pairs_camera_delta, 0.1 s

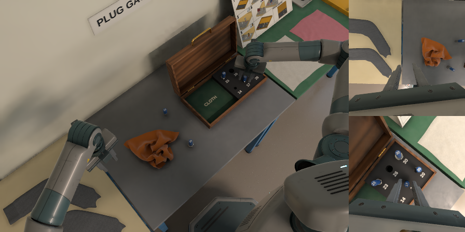R 343 -185 1325, 10 26 96, 95 28 -17, 36. L -232 167 968, 4 44 90, 63 -71 32, 40. Base. Camera 1176, -3 -44 -90

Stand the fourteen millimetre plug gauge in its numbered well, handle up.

R: position x=-2 y=-9 z=-20 | L: position x=+0 y=+0 z=+0 | base forward=+0 left=+0 turn_left=+0.0
